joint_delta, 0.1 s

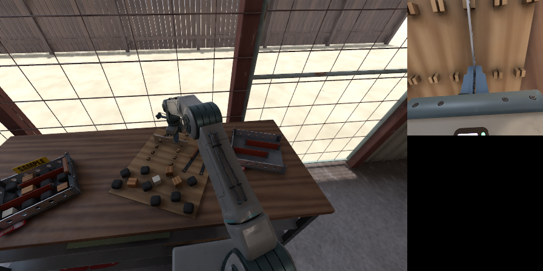R joints -15 57 5 61 -5 62 -46, 694 200 913, -1 0 -100, 92 -40 0, 2. Torso joints 547. Base. Camera 7 140 1564, 73 -10 -68, -13 -99 0

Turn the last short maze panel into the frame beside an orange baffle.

R510458499525501513501498 B500500500
